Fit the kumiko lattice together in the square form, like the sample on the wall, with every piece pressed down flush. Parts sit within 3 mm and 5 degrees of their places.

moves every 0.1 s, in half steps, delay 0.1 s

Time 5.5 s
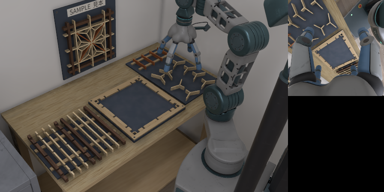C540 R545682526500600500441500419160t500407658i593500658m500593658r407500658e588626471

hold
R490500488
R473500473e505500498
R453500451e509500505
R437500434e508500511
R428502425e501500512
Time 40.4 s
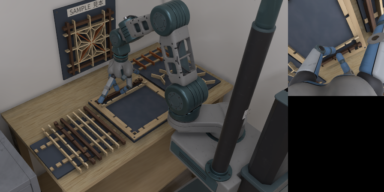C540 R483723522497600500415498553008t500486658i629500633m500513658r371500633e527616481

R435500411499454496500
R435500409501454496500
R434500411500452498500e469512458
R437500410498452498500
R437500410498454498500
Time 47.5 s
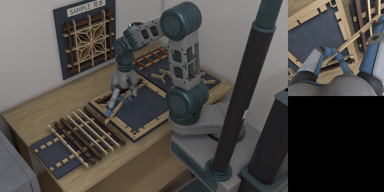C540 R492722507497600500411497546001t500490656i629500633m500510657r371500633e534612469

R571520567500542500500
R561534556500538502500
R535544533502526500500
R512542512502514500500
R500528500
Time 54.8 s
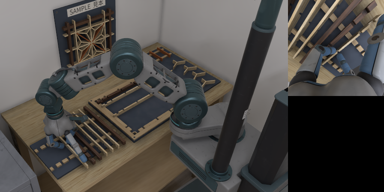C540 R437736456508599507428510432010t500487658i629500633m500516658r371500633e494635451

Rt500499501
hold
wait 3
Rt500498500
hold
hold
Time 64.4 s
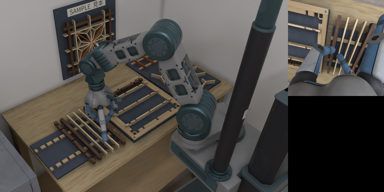C540 R469723476512599502403512478013t500484657i629500633m500516657r371500633e518620453

R406502445503448494500
R410508447503450494500
R417516451503454496500
R447528468502468498500
R476536486502484500500
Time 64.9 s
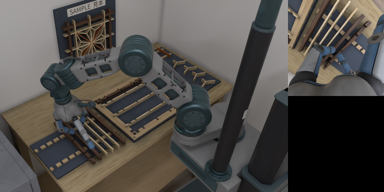C540 R444725462515598511424518438013t500484657i629500633m500516657r371500633e500632447

R494526499
hold
hold
hold
hold
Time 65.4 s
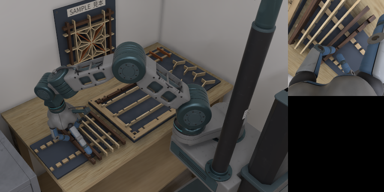C540 R441730461514598513429519433013t500484657i629500633m500516657r371500633e497635446

hold
R502504500
R502508500
R502510500502500500500
R502510500
R502510500
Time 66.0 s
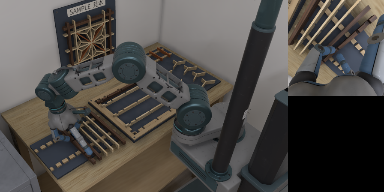C540 R442731461514598513428519433013t500484657i629500633m500516657r371500633e497636446

R500510500
R500512500
R500512500
R500512500
R498510500
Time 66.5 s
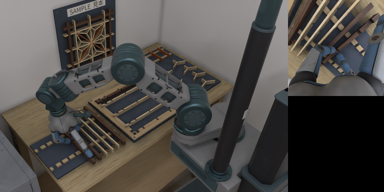C540 R442734461514598514428519433013t500484657i629500633m500516657r371500633e496637446

R498508498
hold
R500500500
hold
R502498502
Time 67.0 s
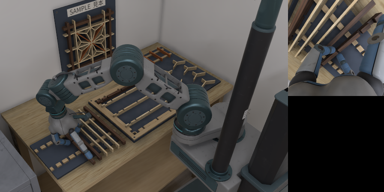C540 R441736460514598514428519433013t500484658i629500633m500516657r371500633e495638446

hold
hold
hold
hold
hold
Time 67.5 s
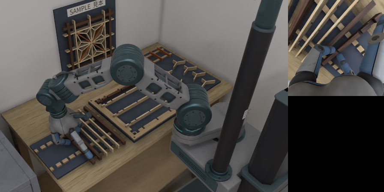C540 R442736461514598514428519433013t500484658i629500633m500516657r371500633e495637446

hold
hold
hold
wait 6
Rt500504500m500496501
hold
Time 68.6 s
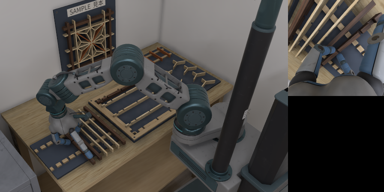C540 R442736461514598514428519433013t500484658i629500633m500516657r371500633e495637446

Rm500496500
Rt500503499m500495499
Rm500493497
R500500500t500503498m500491496
Rt500503497m500489495
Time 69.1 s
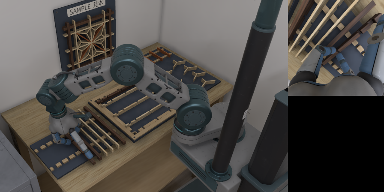C540 R442736461514598514428519433009t500486658i629500633m500514659r371500633e495637446

Rt500503496m500488494
Rt500504496
hold
hold
hold
R498484500
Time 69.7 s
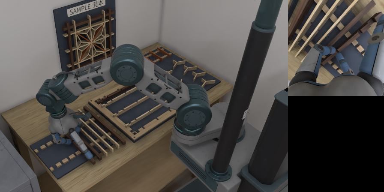C540 R441736460514598514428519433008t500485656i629500633m500511658r371500633e495637446

R498468498500502500500e507494493
R506448499498510500500e519482495
R520438503498522502500
R549448523497536504500
R580470541495544503500
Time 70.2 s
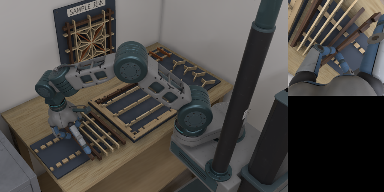C540 R443726461514598512423518439007t500485656i629500633m500511658r371500633e499633446

R597486548495548505500
R601494550495550505500
R601498548495550505500
R599500550497550506500
R599500550497548504500e568474508
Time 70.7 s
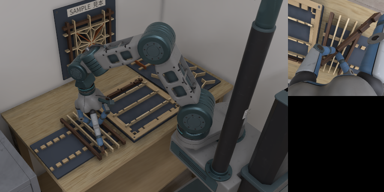C540 R467722472511599502403511477007t500485656i629500633m500511658r371500633e518620451

R601498550497548504500
R601498548499548506500
R601500550501550506500
R599500550501550504500
R599500550501548504500
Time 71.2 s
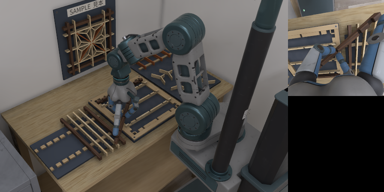C540 R493722485504600497402505522007t500485656i629500633m500511658r371500633e536613452

R599500550501548504500
R599504548501548504500
R592518543503548505500
R579532538503544505500e514506513
R547542523502530502500e506514523
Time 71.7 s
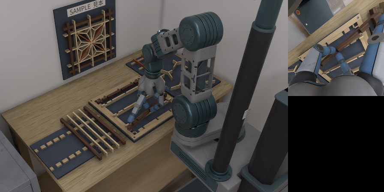C540 R519724497497600498421499562007t500485656i629500633m500511658r371500633e546610451

R519544507502514500500e499516528
R500530502502504498500
hold
hold
hold
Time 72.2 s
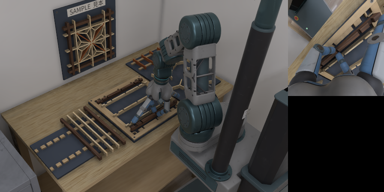C540 R525732500496600499431498573007t500485656i629500633m500511658r371500633e546613456

hold
R500502500
R498504502502502500500
R498506502
R498506502502500500500
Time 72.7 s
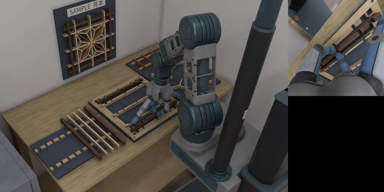C540 R525732500496600500432497573007t500485656i629500633m500511658r371500633e546613457

R500506500
R500506500
R500504500
hold
hold
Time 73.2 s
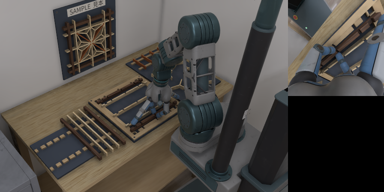C540 R525734500496600501432497573007t500485656i629500633m500511658r371500633e546613458

Rt500496502m500506500
Rt500494503
Rt500493503m500506500
Rt500494502m500504500
Rt500496501m500501500
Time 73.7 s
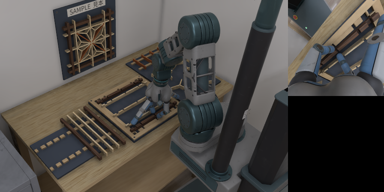C540 R524734500496600501432497573017t500481658i629500633m500516657r371500633e546613457

Rt500498500m500499500
Rt500501500m500498500
Rt500503499
R500502500t500505499
Rt500506498
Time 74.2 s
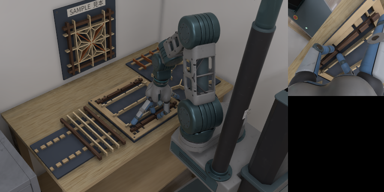C540 R525734500496600501432497573015t500481658i629500633m500516657r371500633e546613457

Rt500505498
hold
Rt500499500
Rt500495502
Rt500491503m500499500
